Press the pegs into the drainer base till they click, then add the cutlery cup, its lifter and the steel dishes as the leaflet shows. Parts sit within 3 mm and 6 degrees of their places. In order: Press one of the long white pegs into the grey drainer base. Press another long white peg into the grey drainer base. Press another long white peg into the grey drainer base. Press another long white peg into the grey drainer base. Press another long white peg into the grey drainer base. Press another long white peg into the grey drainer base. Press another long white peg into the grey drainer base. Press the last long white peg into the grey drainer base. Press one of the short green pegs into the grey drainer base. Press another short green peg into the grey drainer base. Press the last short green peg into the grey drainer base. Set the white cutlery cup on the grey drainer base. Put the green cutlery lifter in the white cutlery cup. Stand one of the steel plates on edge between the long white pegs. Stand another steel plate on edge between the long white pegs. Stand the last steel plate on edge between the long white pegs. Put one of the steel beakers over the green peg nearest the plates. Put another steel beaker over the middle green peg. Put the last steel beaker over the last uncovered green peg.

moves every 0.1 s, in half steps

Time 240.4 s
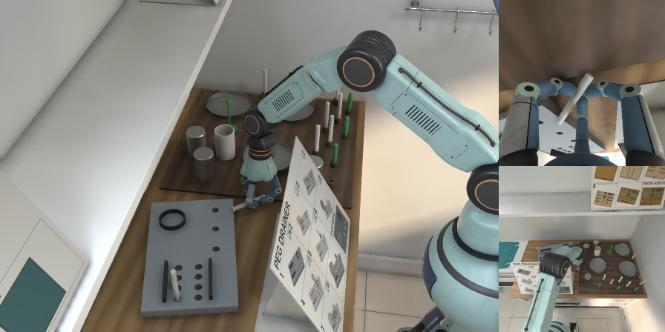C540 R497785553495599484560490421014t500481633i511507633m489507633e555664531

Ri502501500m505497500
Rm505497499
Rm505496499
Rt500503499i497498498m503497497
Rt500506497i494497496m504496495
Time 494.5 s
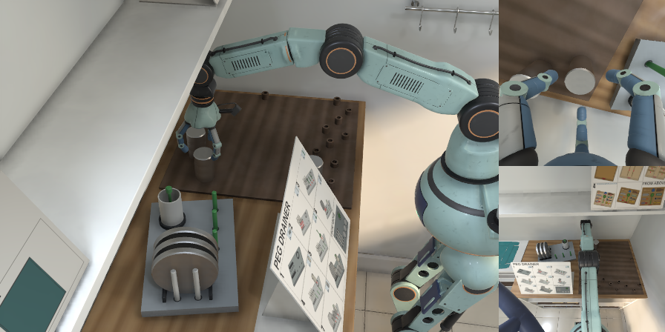C540 R461760582496600501464499407081t500452646i542524647m458524647e548680570

R500532506t500504500i496498500m503498500
R499530501t500511499i487493498m513493498
R500526500t500499501i502501501m498502501
R500520500
R500512500
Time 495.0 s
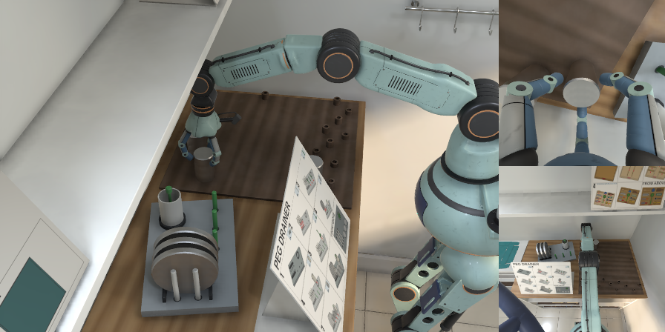C540 R461767583496600501464499407066t500458647i535520646m465520646e547683570

Ri503502500
hold
Rm499500500
Rt500506500i495497500m505497500
Rt500503499i496498499m504498499
Rt500514497i483490496m517490496
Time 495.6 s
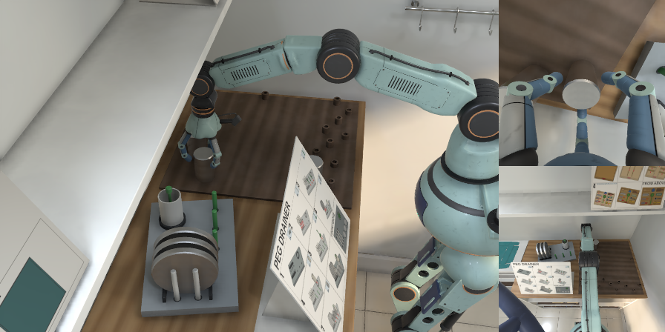C540 R461768583496600501464499407065t500460647i535520647m465520647e547683570

Rt500505500i496498500m504497500
Ri497498501m503498501
Rt500505499i493496499m507496499
Rt500518494i478487491m523487490
R500500500t500528488i467481481m534480480
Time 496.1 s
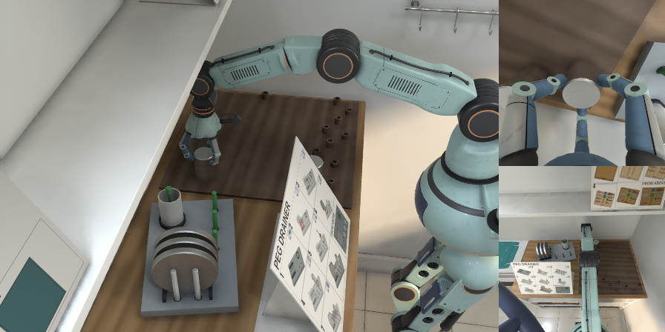C540 R461768583496600501464499407052t500465646i529517646m471517646e547683570

Rt500525490i470483484m531482483
Rt500522492i473484487m527484487
Rt500520492i475485488m525485488
Rt500519493i476486489m524486489
hold
R500496500t500518494i477487490m523487490
R500482494
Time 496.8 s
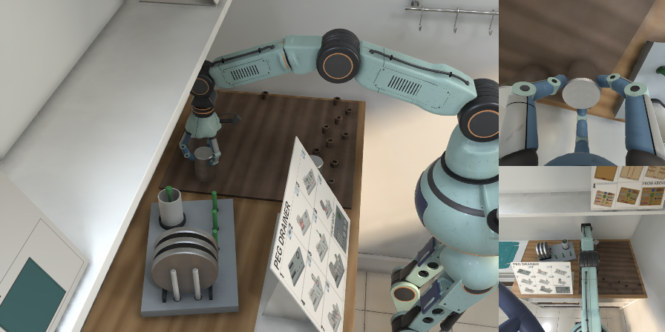C540 R461767583496600501464499407050t500466646i528516646m472516645e547683570

R502466485500498503500
R508454464500494506500
R512448441501490507500
R514442423502488511500i478487491m522487490
R516442413504488513500
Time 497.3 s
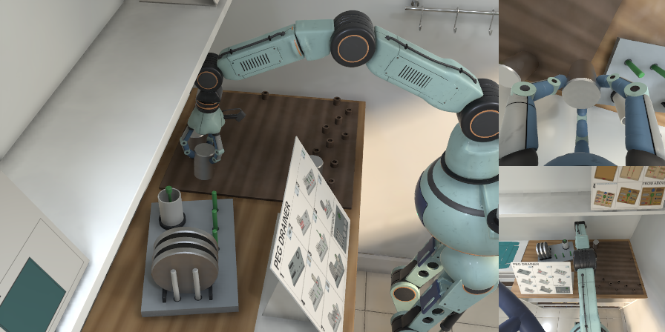C540 R463754568488599501471498404050t500466646i528517646m472516645e552669564

R518444403502488511500
R520454399501488510500
R520466399501488510500
R520472393501486507500
R519482395501486501500
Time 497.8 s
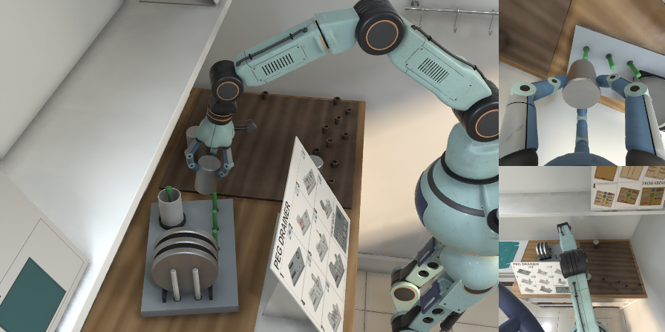C540 R468743540479598501483498401050t500466646i529517646m472516645e562654551

R516490395502486496500
R513494392501488489500
R512500393499488484500
R508504407498488483500
R506506425498490483500
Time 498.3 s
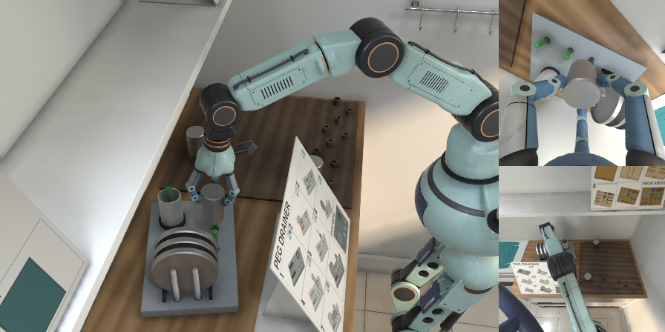C540 R472743513491600500495500400050t500466646i529517646m472516645e560661538

R503510449499492487500
R501514475499496493500
R500510492
hold
hold
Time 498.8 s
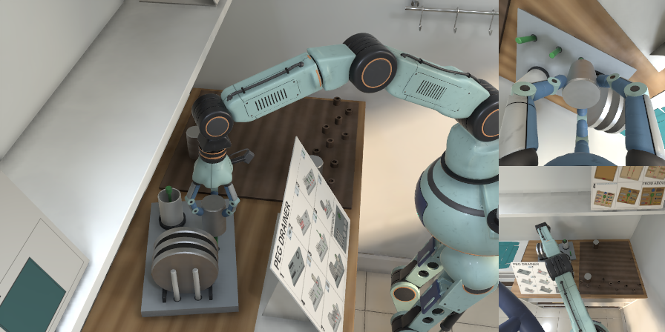C540 R472745507496600500497499400050t500466646i529517646m472516645e556668534

hold
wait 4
R500512506500498497500
R498526510502498496500
R497542505
R499552501
